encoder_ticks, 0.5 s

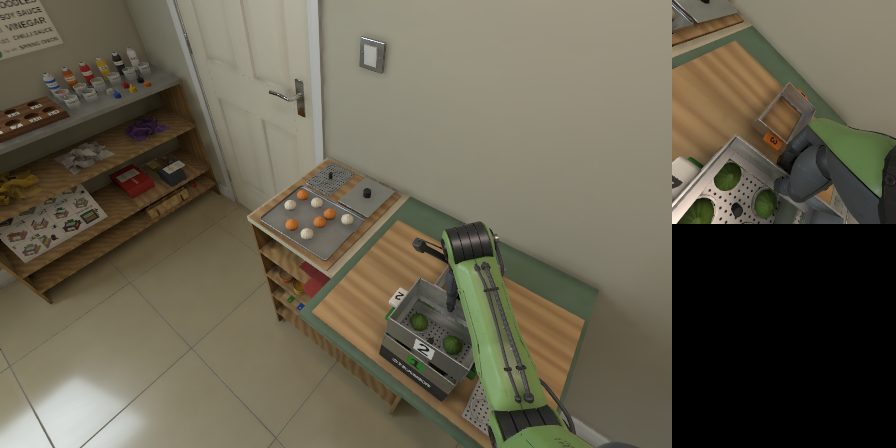R joints 13 18 102 -110 39, 447 -302 178, -37 14 -92, 63 -69 -35, 0, tips 15 39 124, 23 54 125, 7 53 125, -10 43 56. Torso joints 868. Base. Camera 129 -10 822, 67 -8 -74, -11 -99 0
2199,2255,3210,799,2497,0,15,39,124,23,54,125,7,53,125,-10,43,56,868,0,0,2048

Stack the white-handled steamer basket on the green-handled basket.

2195,2250,3189,823,2499,0,15,51,120,22,47,123,6,49,123,-10,43,56,868,0,0,2048
